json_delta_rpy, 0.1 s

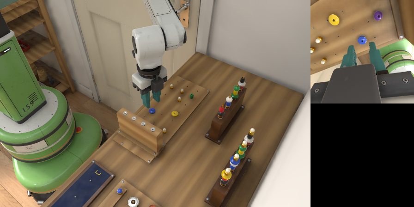R 675 86 58, 0 0 -100, -32 -95 0, 30. Base. Camera 1015 -381 688, -38 55 -75, 84 54 -3

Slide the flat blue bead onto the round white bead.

{"arm": {"position": {"x": 0.0, "y": 0.0, "z": -8.6}}}
